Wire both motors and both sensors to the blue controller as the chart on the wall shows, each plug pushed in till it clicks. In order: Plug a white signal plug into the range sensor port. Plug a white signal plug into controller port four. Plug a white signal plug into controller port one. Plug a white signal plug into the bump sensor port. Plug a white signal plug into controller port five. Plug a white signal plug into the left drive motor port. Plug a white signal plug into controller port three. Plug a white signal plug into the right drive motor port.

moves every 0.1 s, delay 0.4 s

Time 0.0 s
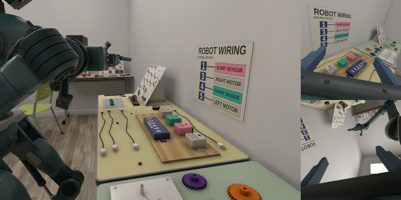C514 R462502373500507600400500500110e400540315 L461507520579507439439506421110e355542539

hold
L501500500
L503499500502499498500
L508497500506498496500
L513495500510497493500
L518493499513496490500
L523490499517495486500
L526485498522493483500
L528481498526492480500e518491510
L529475496530491477500e520489511
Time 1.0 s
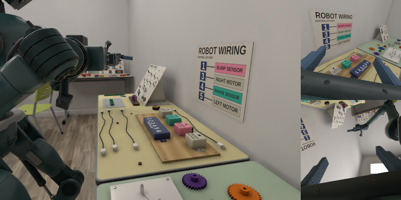C514 R462502373500507600400500500110e400540315 L465506520581507442442519421110e358542540

L528469495534490473500e522488511
L526461493538489470500e523486511
L522453491541488467500e525483512
L517446491544486464500e525481512
L511440491546484462500e525479511
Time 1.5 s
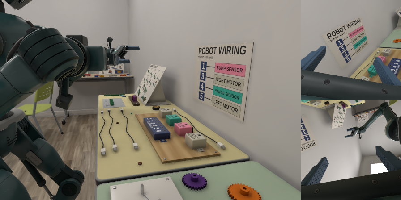C514 R462502373500507600400500500110e400540315 L478498519589500454464564432110e366539544

L504435488548483460500e524476510
L495434482548482458500e521474510
L486435476550480455500
L477441469552480453500
L470451463552480452500
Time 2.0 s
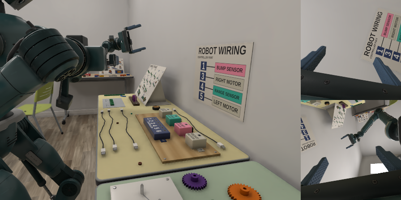C514 R462502373500507600400500500110e400540315 L489469514589470467534594506110e382527551

L465462459553480451500
L464476458552480450500
L465491460552482450500
L469507464551484452500
L473519470551485453500e491473506
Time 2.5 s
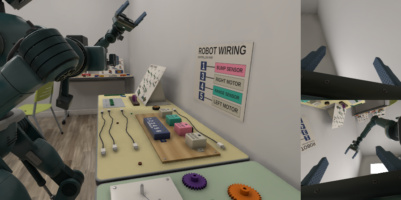C514 R462502373500507600400500500110e400540315 L479439498562440450563500578110e389510556

L480530480549487456500e488475505
L486537491548490459500e486478505
L491543502547492462500e484482504
L495545512545494466500e483486503
L499545521543495471500e483489502
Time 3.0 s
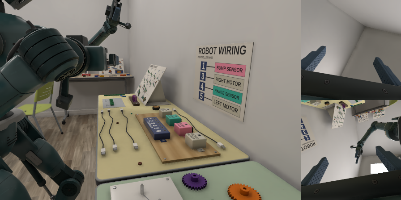C514 R462502373500507600400500500110e400540315 L463438480536458417500411545110e387498559

L501542529541496476500e483491501
L502539534538497480500e484494501
L501535537534498484500e485495500
L500530537530499488500e487497500
L500525536526499491500e487497500
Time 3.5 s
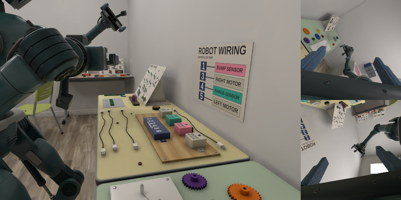C514 R462502373500507600400500500110e400540315 L459462484538516409435435461110e376489561

L499521532522499494500e489497500
Re500500501 L498517528518499496500e493503500
L498513523515499497500e496504501
L498510518512500497500e497503501
L499506510506500499500
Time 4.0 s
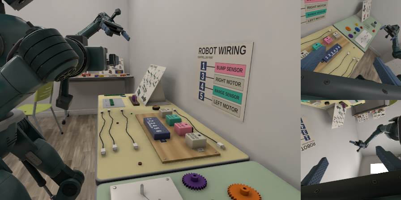C514 R462502373500507600400500500110e400541315 L459478503549551429425483436110e368486561

L500502504502500500500
L500500501
hold
hold
hold
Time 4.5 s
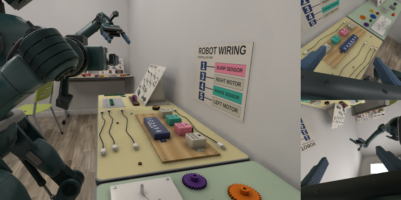C514 R462502373500507600400500500110e400540315 L458483512552561441425500434110e367488561

R500504500 L500504500e500503500
R500511500e499509499 L500511500e501511500
R500518500e499517499 L500518500e500518500
R500524500e499522500 L500523500e499522500
R500527500e498524501 L500527500e498522500
R500524500e499522501 L500524500e499521500
R500521500e500521500 L500522499e500520500
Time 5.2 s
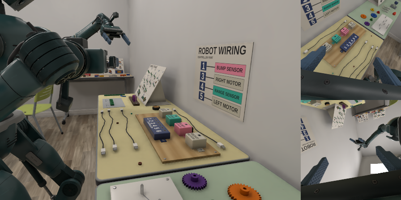C514 R462504373500507600400500500110e400542315 L458486512552562441425500434110e366490561

R500520500e501521500 L500521499e501521500
R500521500e500521500 L500522500e501522500
R500520500e500520500 L500520500e501521500
R500518500e501519500 L500518500e501519500
R500513500e503517499 L500513500e504519500
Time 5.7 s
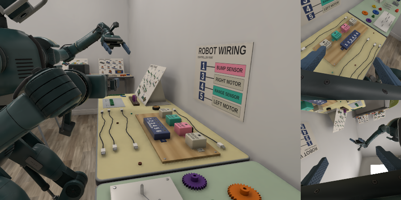C514 R462518373500507600400500500110e399556316 L458499512552561441425500434110e366503561

R500507500e503510499 L500506500e504512500
L500501500
hold
hold
hold
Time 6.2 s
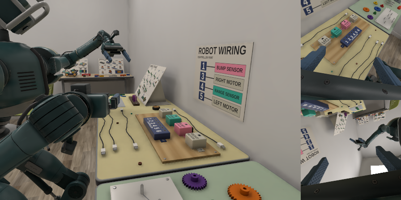C514 R462527373500507600400500500110e400565315 L458509512552562441425500434110e367513561

R502500499499501500460
R504500498497503500460
R508500495494507500460
R512499493492510501460
R515500492491512501467
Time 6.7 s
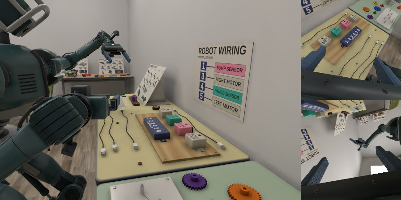C514 R462527373500508600400500500107e400565315 L458508512552561441425500434110e367513561

R517500491490513502500
R518499490489514502500
R518499490488515503500
R517500490488515504500
R517499490489514504500
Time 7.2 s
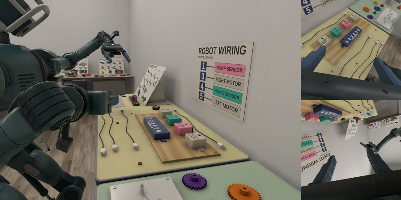C514 R468527370516520597401500516066e399561311 L458508512552561441425500434110e367513561

R518500490489514504500
R517500489489514505500
R515499490491513505500
R513499491492512504500
R510500494495508503500
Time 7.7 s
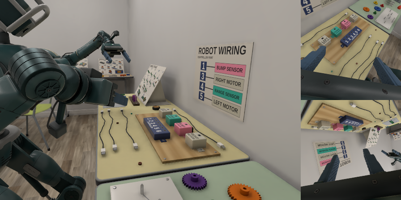C514 R478526364539543581410500543056e399548303 L458508512552561441425500434110e367513561

R506500497497505502500
R503500499
hold
hold
hold
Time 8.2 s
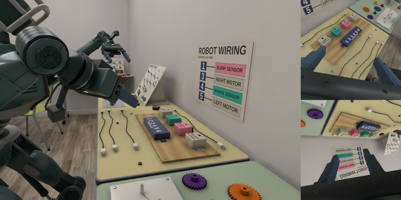C514 R484526360549555568419500559056e401541301 L458508512552561441425500434110e367513561

B501502501
B502505502
B503509503
B504512504
B506515505
B507519506
B508522507
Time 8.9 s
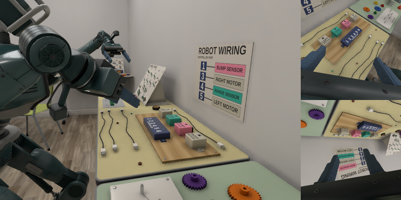C514 R485526362549555567419500559056e403540303 L459508513553561441425500433110e367513563

B509525508
R500500500 B510528509
B511530510
B512532510
B513534511
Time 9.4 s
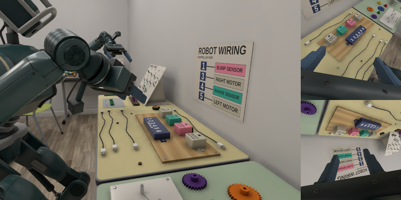C514 R489526375547555568418500557056e409540314 L460508525554561442427500432110e367513574

B513537512
B514538512
B514539513
B514539513
B514540513
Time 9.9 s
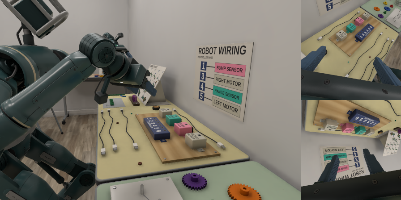C514 R497526396545555570416500554056e419540334 L462508546556562445430500429110e367513591

B515540513
B515541513
B514540513
B514539513
B514537512
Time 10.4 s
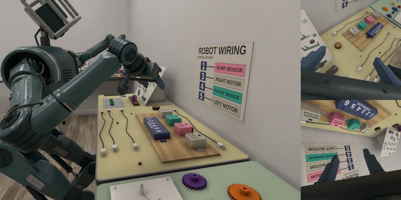C514 R505526424541555572413500550056e430540358 L462508572559561447433500426110e366513613

B513535512
B512534511
B512533511
B511530510
B510527509
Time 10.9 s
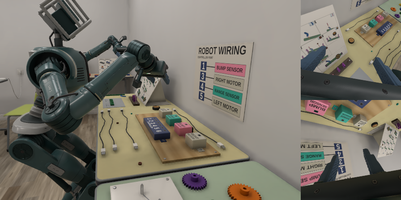C514 R511526452538555574411500545056e440540382 L462509598561561450437500423110e363513634

B509525508
B508522507
B507519506
B506515505
B505512504
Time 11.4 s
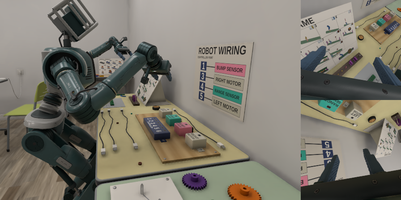C514 R515526474535555575409500542056e446540401 L461508617563561452439500420110e361513649

B503508503
B502505501
hold
hold
hold
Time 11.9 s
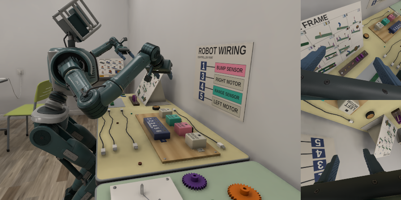C514 R517526485534555576409500540056e449540409 L460509628564561453441500419110e360513656

hold
hold
R502502504499499500500
R504505508499497501500
R507510516497493501500
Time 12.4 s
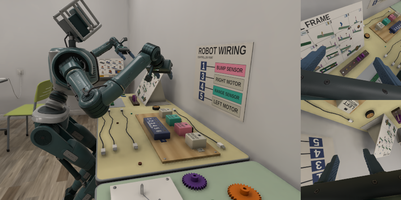C514 R518526487534555576408500540056e449540411 L460508629564561454441500419110e360513657

R510516523496490501500
R515523532494487501500
R517528537493485502500
R518531540492483501500
R518533539493483501500
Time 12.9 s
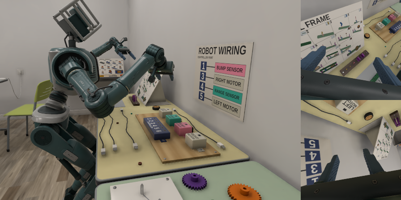C514 R520530493526559577405500532056e456542417 L460508629564561454441500419110e360513658

R518535538493484500500
R517537536492484499500
R515538534492484499500
R513538532493484499500
R511534526494487499500
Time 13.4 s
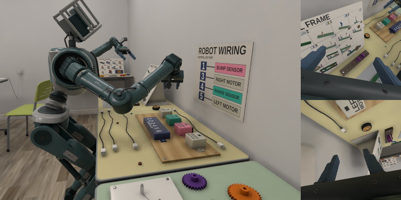C514 R530547513501569572400500502056e473544439 L460508629564562454441500419110e360513658

R508529519495489498500
R505521512496493498500
R502513507497496499500
R501506503
hold
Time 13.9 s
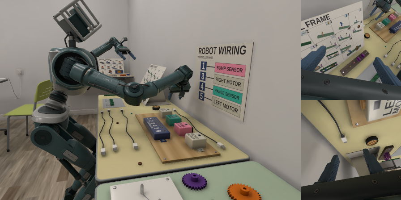C514 R536566528484577562403500475056e481541460 L460508629564562454441500419110e360513658

hold
hold
R500504504500500500470
R500509508499500499500
R500518515497501499500
R501524519496502499500
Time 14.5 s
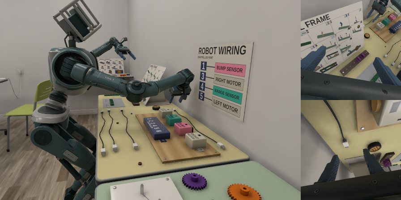C514 R537569530482579559404500472056e482540464 L460508629564561454441500419110e360513658

R501526518496503499500
R500523514496502498500
R500519509497502499500
R500514506498501499500
R500511505499501499500
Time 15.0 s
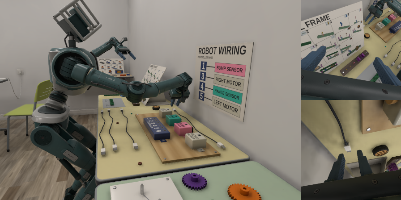C514 R537579538485582555403500474026e481542470 L460509629564561454441500419110e360513658

R500508503499501499500
hold
hold
R500504500499500500474
hold
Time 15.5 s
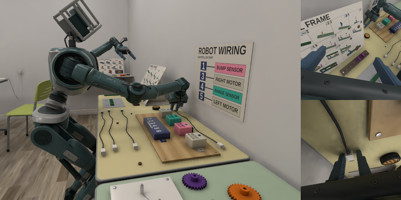C514 R537585541487584553403501476026e481544473 L460508629564561454441500419110e360513658

hold
R502504501
hold
hold
R500498500
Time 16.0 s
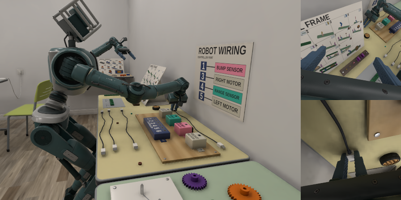C514 R537585541487585552403500476015e481543473 L460508629564561454441500419110e360513658

R498490499
R495476496501499498500
R493466493503497496500e500499483
R494465490504494492500
R494468489505492489500
R495472488506491486500
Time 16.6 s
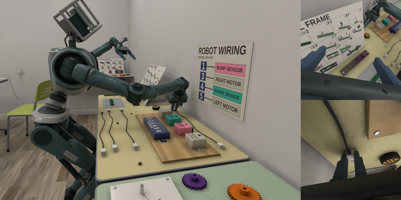C514 R536583541488585552403501476015e481543470 L460509629564561454441500419110e360513658

R496475487506490484500
R496477485505490484500
R497477485504491484500
R497479484503492484500
R497480483502492483500
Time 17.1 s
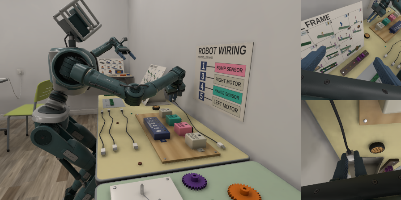C514 R533566535498582558409522465015e479544457 L460508629564561454441500419110e360513657

R498482482501492483500
R498483481500492482500
R499484480499493482500
R499486479498494483500
R499487479497494483500
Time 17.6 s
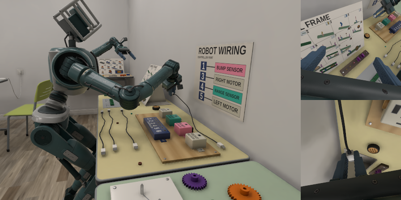C514 R532554527513577563427550454015e475543444 L460508629564561454441500419110e360513657

R499488479496494482500
R499490479495494483500
R500491479494494483500e488499482
R500492479493495483500
R500494479493495483500
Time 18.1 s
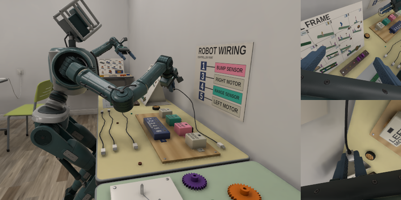C514 R531546516530572562453568444015e469542432 L460508629564561454441500419110e360513657

R500495478492495484500
R500498478491495484500
R500499479490496484500
R501500479490497485500
R501501480489497486500
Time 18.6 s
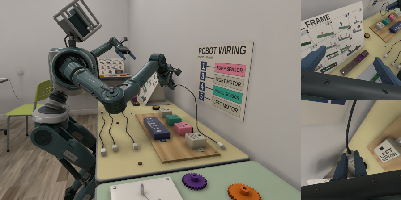C514 R531542504546568558481571432015e462540421 L460508629564561454441500419110e360513658

R501503480488497486500
R500506481487497486500
R500507482487497487500
R500509483486497487500
R501510484485498488500
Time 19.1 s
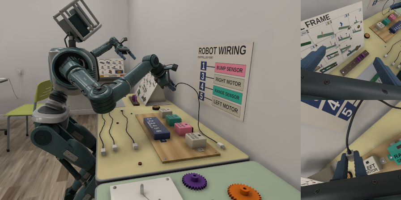C514 R531542493561563548505558419015e454536412 L460508629564561454441500419110e360513658

R501512485485498488500
R501514487485498489500
R500517488484498490500
R501519489484499491500
R501526490487500493500
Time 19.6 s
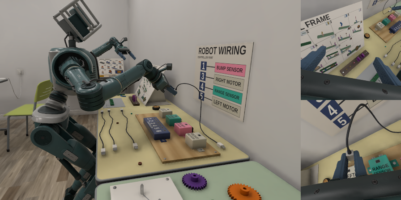C514 R531546484573558536520532407015e446533406 L460508629564561454441500419110e360513658

R500530492491500495500
R500527495
R500518497
R500509499
R500503500
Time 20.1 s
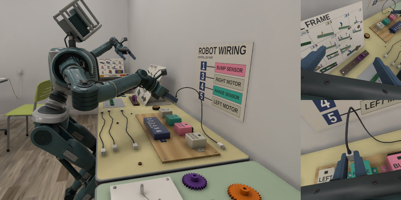C514 R531557478581554523525503403015e443534405 L460508629564561454441500419110e360513658

hold
hold
hold
R502503500499500500500
R503506499499500499500
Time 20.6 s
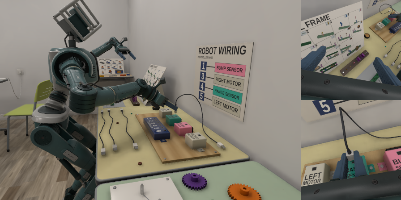C514 R531564477582553522526501403015e442535405 L460508629564561454441500419110e360513658

R502507499
R500507500
R500507500
R500507500
R500507500
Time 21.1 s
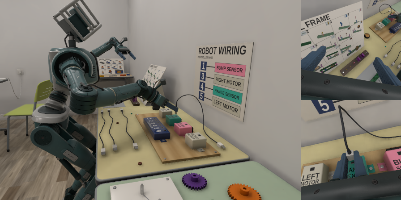C514 R532566477582553522526500403015e442536405 L460508629564561454441500419110e360513658

R500507500
R499506500
hold
hold
hold
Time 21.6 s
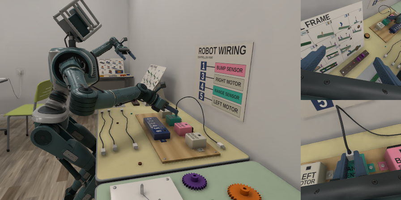C514 R532569477583552522526500403015e442537405 L460508629564561454441500419110e360513658

R500510500500500502500
R500515500
R500516500499500502500
R500518500499500503500
R500515500
R500513500
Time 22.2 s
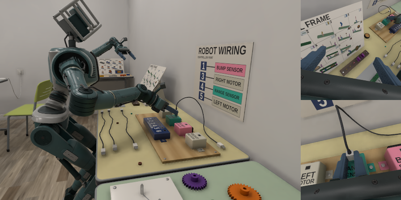C514 R532570477583552522526500403015e442538405 L460508629564561454441500419110e360513658

R500507500
R500500500500500503500
R500498500
hold
hold
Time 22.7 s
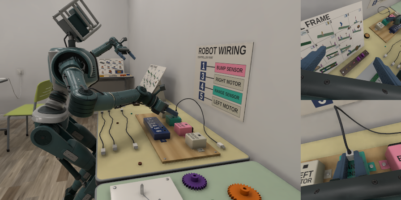C514 R532571477583551522526499403015e442538406 L460508629564561454441500419110e360513657

hold
R500498500500500500510
R500498500500500499509
hold
hold
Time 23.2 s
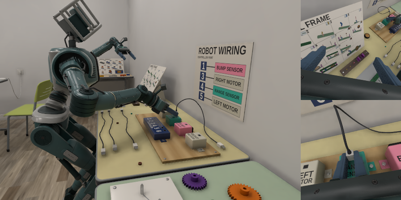C514 R532571477582553522526500403015e442538406 L460508629564561454441500419110e360513658

R499500499
R494497498
R488492497
R479483494
R471475491501500501500
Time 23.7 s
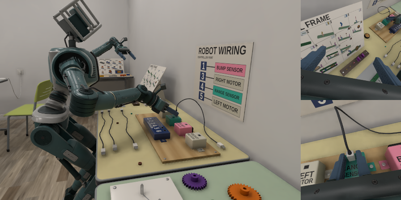C514 R532570477582553522526500403024e442538405 L460508629564561454441500419110e360513658

R471472492507501503500
R476474494513502506532
R482477495517502508500
R485480496518502508500
R487480497518502508500
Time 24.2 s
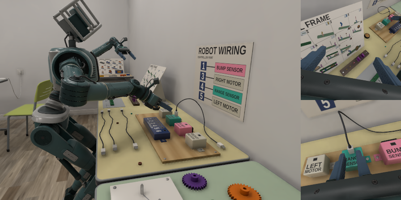C514 R522562474582553523526501403024e437528401 L460508629564561454441500419110e360513658

R488480497517502510500
R490480496516502511500
R491480497516503510500
R492483498513502509500
R494487498510501507500
